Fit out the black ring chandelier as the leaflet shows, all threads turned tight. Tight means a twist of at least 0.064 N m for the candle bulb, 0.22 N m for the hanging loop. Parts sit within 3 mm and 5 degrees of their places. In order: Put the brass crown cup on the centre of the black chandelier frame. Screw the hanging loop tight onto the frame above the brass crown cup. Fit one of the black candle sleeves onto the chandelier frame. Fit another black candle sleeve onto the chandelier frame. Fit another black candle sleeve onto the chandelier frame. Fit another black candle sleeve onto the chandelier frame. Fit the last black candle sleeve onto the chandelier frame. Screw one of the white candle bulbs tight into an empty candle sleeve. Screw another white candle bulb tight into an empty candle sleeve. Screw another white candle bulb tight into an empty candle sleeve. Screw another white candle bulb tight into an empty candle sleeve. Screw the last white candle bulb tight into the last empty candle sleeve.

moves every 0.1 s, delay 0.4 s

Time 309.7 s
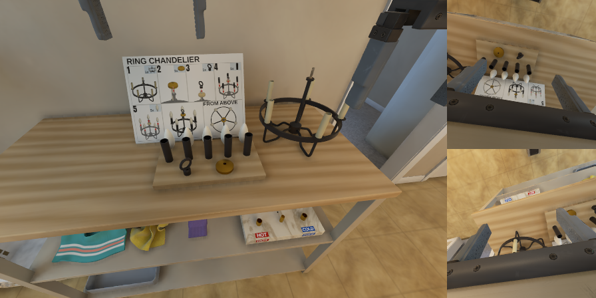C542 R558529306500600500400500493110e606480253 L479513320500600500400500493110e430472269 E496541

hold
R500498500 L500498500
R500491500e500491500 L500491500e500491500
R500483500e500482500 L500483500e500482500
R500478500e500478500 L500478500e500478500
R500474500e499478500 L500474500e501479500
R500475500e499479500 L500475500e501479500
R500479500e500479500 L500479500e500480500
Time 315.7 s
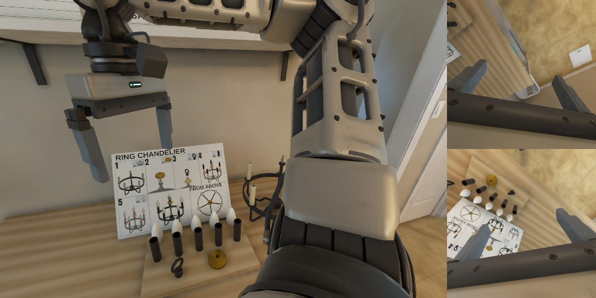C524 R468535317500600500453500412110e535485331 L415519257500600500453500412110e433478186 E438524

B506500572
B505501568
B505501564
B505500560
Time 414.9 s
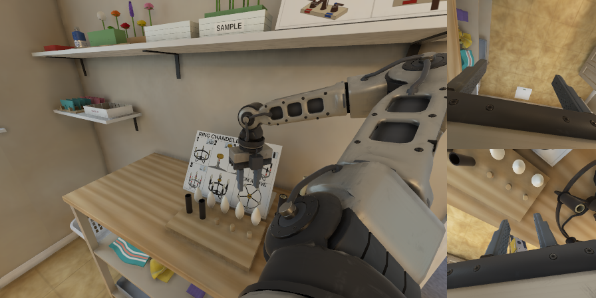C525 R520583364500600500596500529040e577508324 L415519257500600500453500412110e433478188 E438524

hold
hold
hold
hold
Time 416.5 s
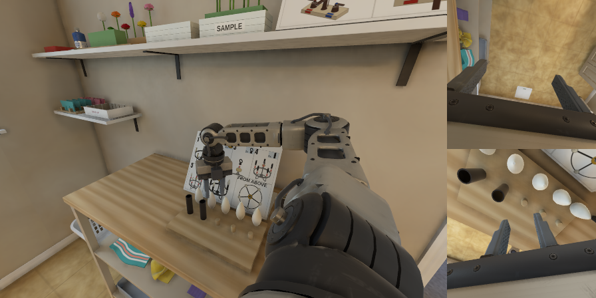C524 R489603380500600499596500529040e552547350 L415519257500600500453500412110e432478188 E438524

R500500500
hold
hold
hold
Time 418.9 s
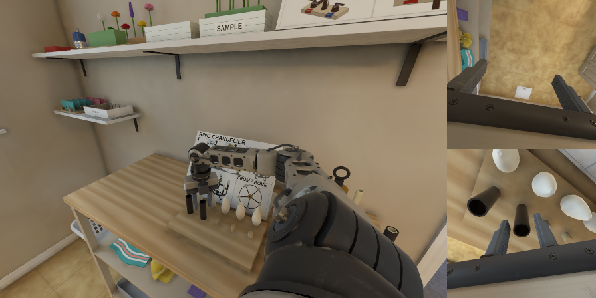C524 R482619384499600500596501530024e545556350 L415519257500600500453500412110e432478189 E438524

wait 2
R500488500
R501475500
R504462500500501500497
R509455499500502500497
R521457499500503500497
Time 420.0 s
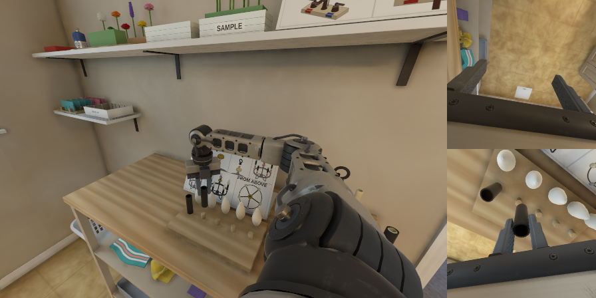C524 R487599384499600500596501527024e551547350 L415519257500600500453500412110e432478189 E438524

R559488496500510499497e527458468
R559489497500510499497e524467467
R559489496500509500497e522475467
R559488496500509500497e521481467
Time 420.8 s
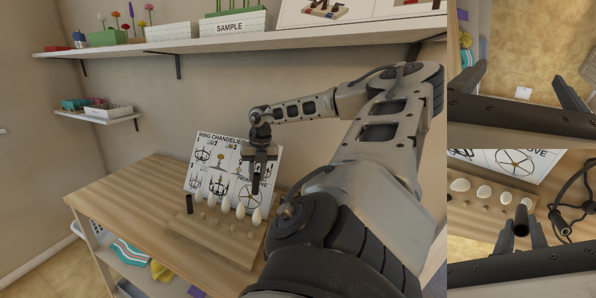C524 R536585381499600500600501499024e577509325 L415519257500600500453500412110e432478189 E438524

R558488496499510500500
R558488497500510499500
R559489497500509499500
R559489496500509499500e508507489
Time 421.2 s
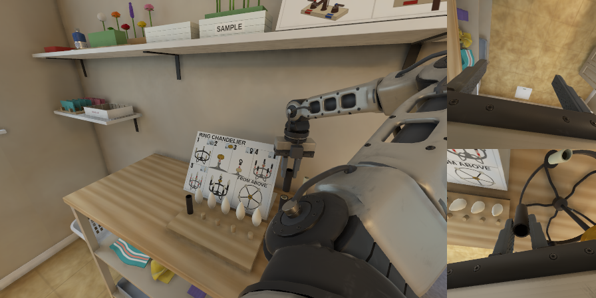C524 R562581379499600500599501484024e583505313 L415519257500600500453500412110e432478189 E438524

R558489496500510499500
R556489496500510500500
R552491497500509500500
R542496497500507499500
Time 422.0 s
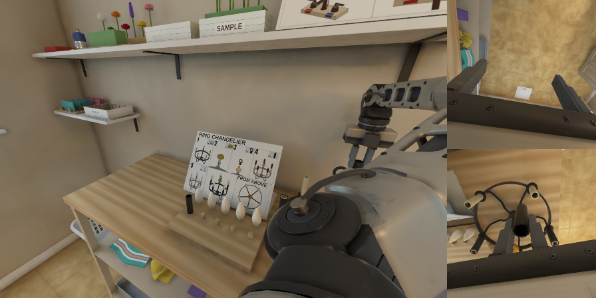C524 R611572375499600500590501457024e588510307 L415519257500600500453500412110e432478189 E438524

hold
hold
hold
R499501501
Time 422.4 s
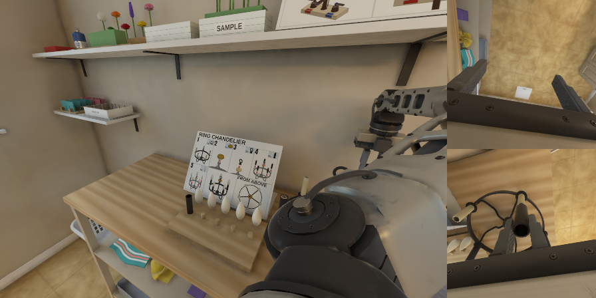C524 R616576375500600500588500453024e589513308 L415519257500600500453500412110e432478188 E438524

R499503501
R499505501
R499506501
R499506500
R499505500
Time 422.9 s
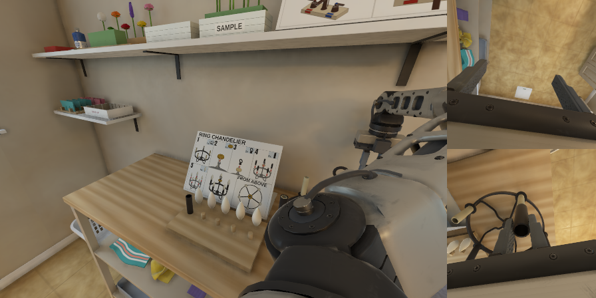C524 R616577375500600500588500453024e589513309 L415519257500600500453500412110e432478189 E438524

R500505500
R500506500
hold
R500502500
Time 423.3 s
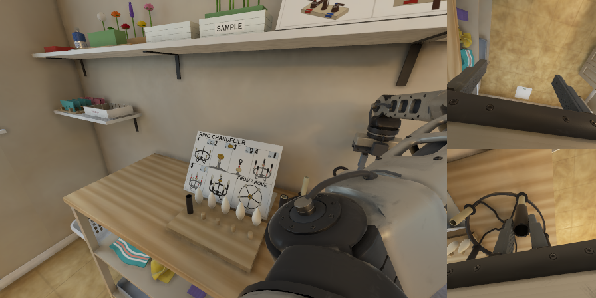C524 R615579375500600500588500453024e589514309 L415519257500600500453500412110e432478189 E438524

hold
hold
hold
R500509500
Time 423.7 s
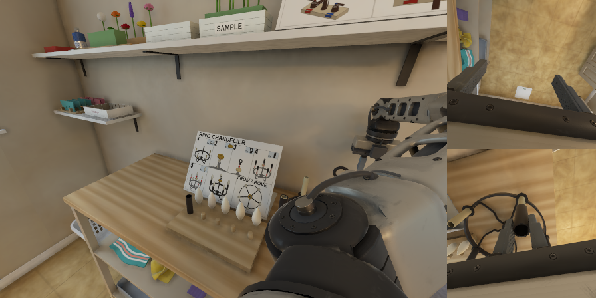C524 R616581375500600500588500453024e590515309 L415519257500600500453500412110e432478189 E438524

R500520500
R499525500
R499525500
R499525500
R499523500
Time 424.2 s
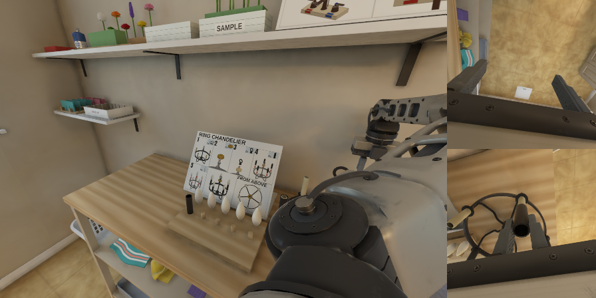C524 R616584375500600500588500453024e590517309 L415519257500600500453500412110e432478189 E438524

R499517500
R499511500e503510499
R499505500e502506499
hold
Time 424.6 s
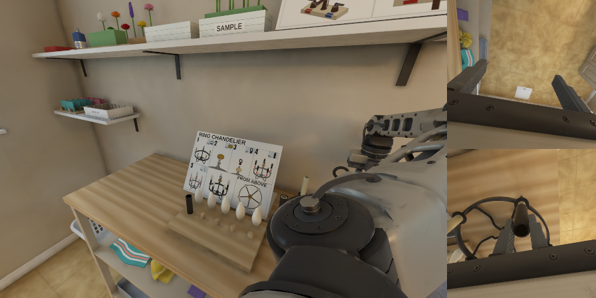C524 R616595375501600500588499453024e591521311 L415519257500600500453500412110e432478189 E438524

R499500500
hold
R499500500500500501516
hold
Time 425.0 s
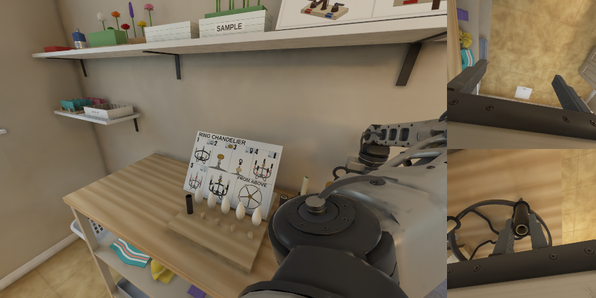C524 R616599375500600500588500453024e592523310 L415519257500600500453500412110e432478189 E438524

hold
hold
hold
hold
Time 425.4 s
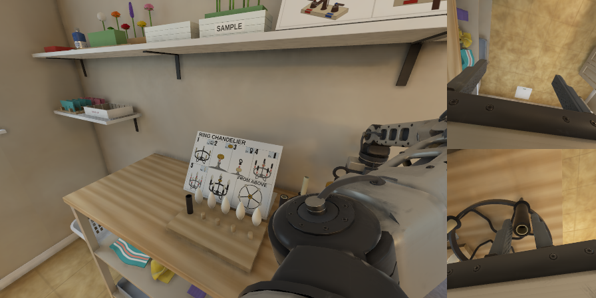C524 R615600375499600500588501453040e592524310 L415519257500600500453500412110e432478189 E438524

hold
R500489500
R500476500
R498469500
R494467502
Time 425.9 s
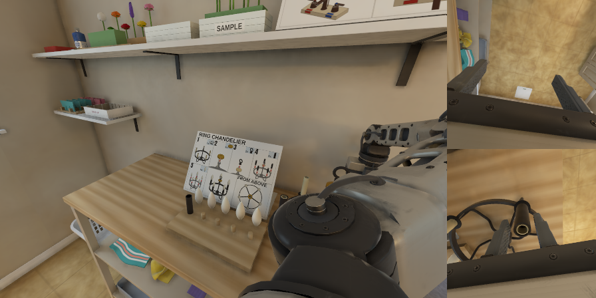C524 R615599375500600500588500453040e592524310 L415519257500600500453500412110e432478189 E438524

R485476505500499500500
R475489509
R463500514500498500500
R453507518500497500500
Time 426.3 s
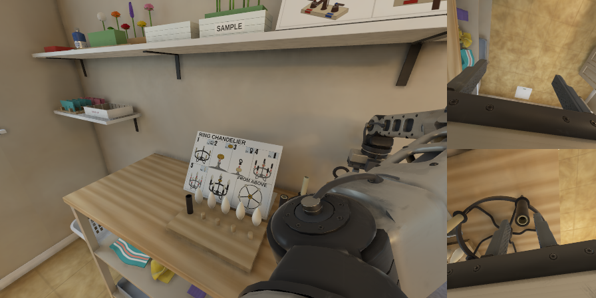C524 R615589376500600500588500453040e590517309 L415519257500600500453500412110e432478189 E438524

R448510519500497500500e492499515
R446510519500498500500e491501517
R445510519500498500500e488502521
R445510519500497500500
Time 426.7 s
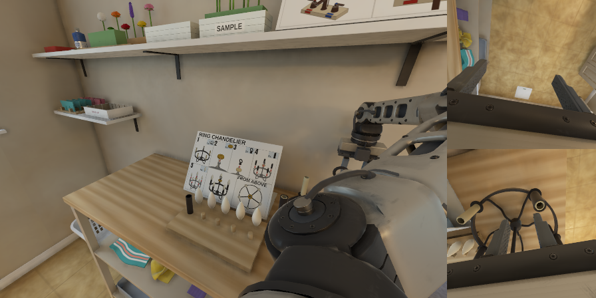C524 R601585380500600500590500456040e587513312 L415519257500600500453500412110e432478189 E438524

R445510517500497500500
R445510515500497500500
R444510514500497501500
R443510511500497501500e484514523
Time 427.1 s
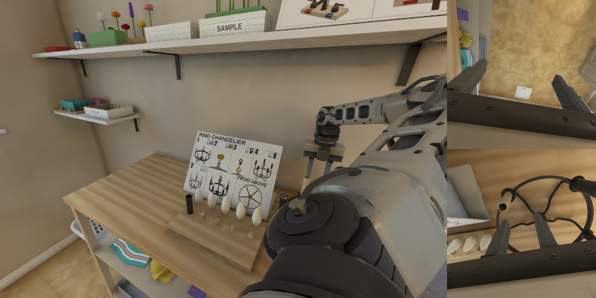C524 R577589389501600500591500459040e582514321 L415519257500600500453500412110e432478189 E438524

R443510508501497500500e484517523
R443510506501497500500
R443510504500497500500
R442510502500497500500
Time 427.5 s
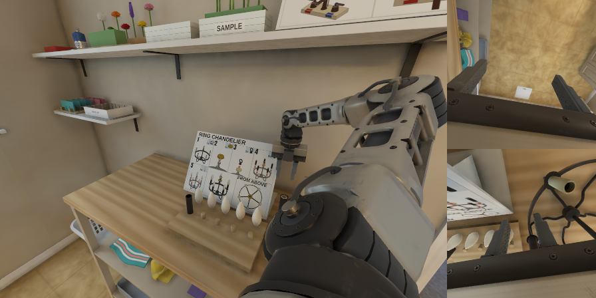C524 R552594395500600500593500463040e574518332 L415519257500600500453500412110e432478189 E438524

R442510499500497501500
R443510496500497501500
R443510495500497500500
R442510494500497500500
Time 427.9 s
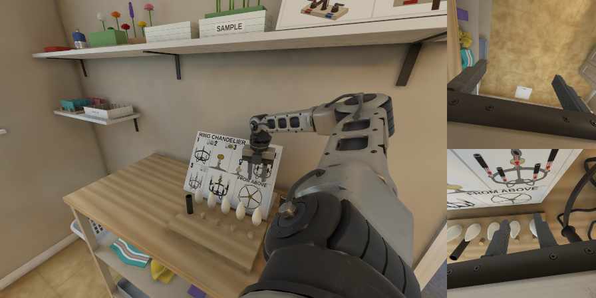C524 R527598398501600500595499468040e566527342 L415519257500600500453500412110e432478189 E438524

R442510494501498500500
R443509494501498500500
R447509494500497500500e458523506
R454508494500497500500
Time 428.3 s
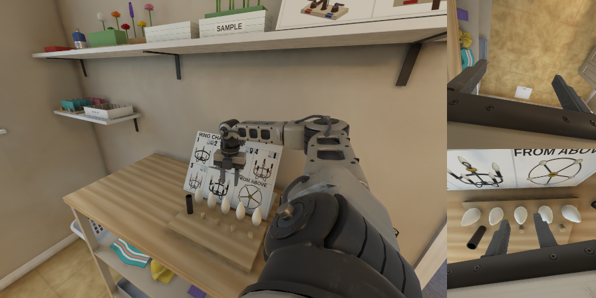C524 R501603396500600500596499472040e553544350 L415519257500600500453500412110e432478189 E438524

R465506496
R477504497500499501500
R489502498500499501500
hold
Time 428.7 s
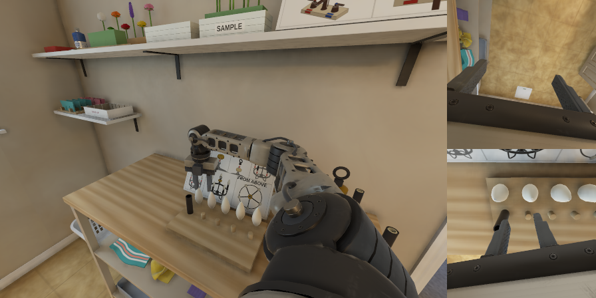C524 R477607393501600500597499476040e534555353 L415519257500600500453500412110e432478188 E438524

R500500500
hold
R500501500
R500508500
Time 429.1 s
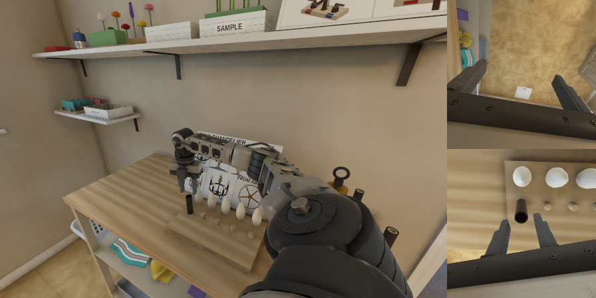C524 R468608392500600500597500477040e528557353 L415519257500600500453500412110e432478189 E438524

R500515500
R500519500
R501519501
R501515500
R500510500
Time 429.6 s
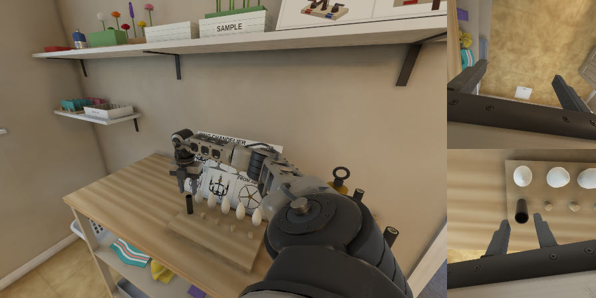C524 R468611392500600500597500477040e528558353 L415519257500600500453500412110e432478189 E438524

R500505500
hold
hold
R500500500500500500481
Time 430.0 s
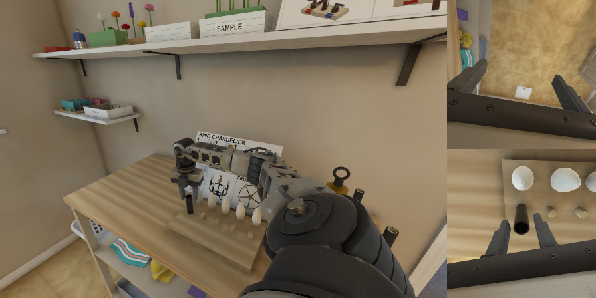C524 R468618392500600500597500477040e528560352 L415519257500600500453500412110e432478188 E438524

hold
hold
hold
hold
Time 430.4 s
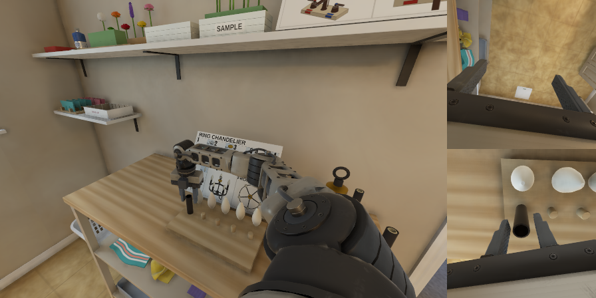C524 R468619392500600500597500477029e528560352 L415519257500600500453500412110e432478189 E438524

hold
R499489500
R500477500
R504468499
R510465497
R521470494
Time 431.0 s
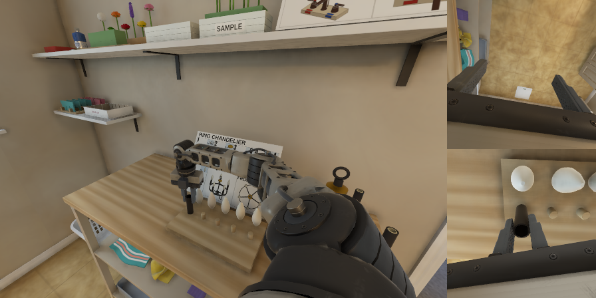C524 R468617392500600500597500477024e528560352 L415519257500600500453500412110e432478188 E438524

R533478491
R544483488
R551484486500500501500
R554485484
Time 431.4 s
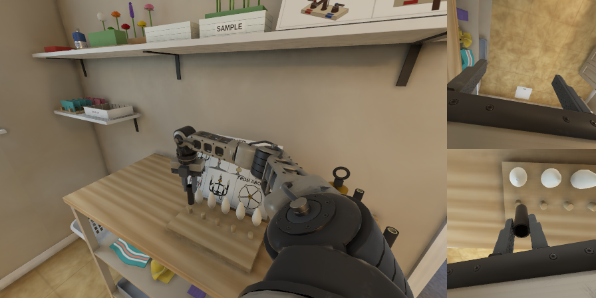C524 R473603391500600500597500477024e534554353 L415519257500600500453500412110e432478189 E438524

R555484485
R555484488e541453471
R555484491
R555484495
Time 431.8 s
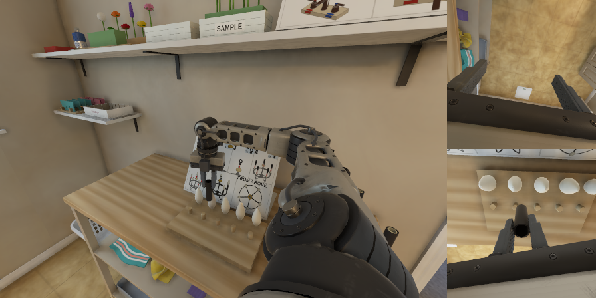C524 R494596385499600501597501477024e557538348 L415519257500600500453500412110e432478189 E438524

R556484498
R556484502
R555484507
R554484511e514495480
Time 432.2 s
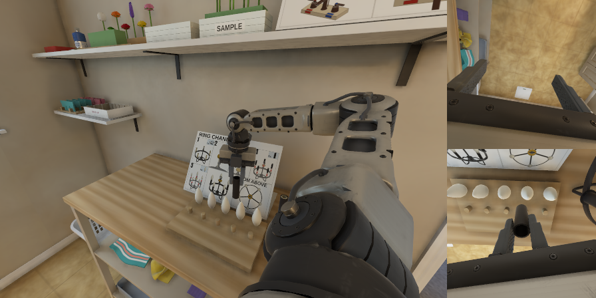C524 R519588381499600501597501477024e573519334 L415519257500600500453500412110e432478189 E438524

R554485513e511500485
R554485515
R553484517
R550485518
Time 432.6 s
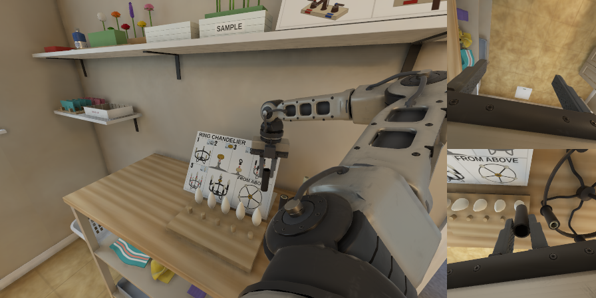C524 R543581383499600501597501477024e581513322 L415519257500600500453500412110e432478189 E438524

R545488516
R536494513
R527500509
R516509506
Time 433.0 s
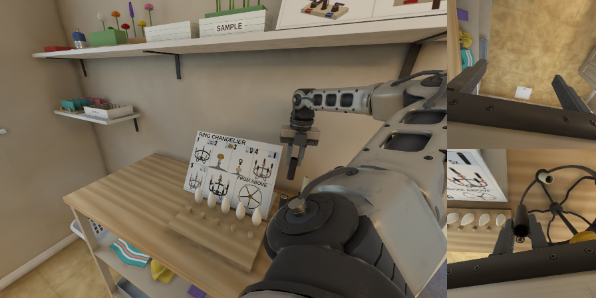C524 R567574390499600500597501477024e583514320 L415519257500600500453500412110e432478189 E438524

R507514503
R502509501
R500503500
hold
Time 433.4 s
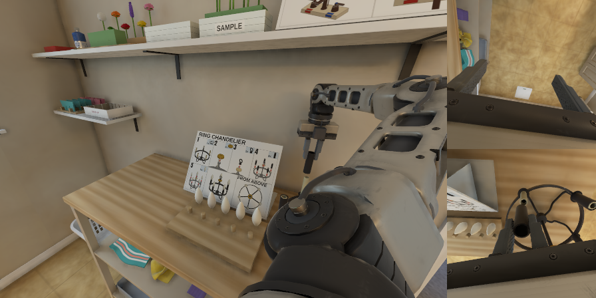C524 R579574395499600500597501477024e582516323 L415519257500600500453500412110e432478189 E438524

hold
hold
R500502501500500499500
R499504501
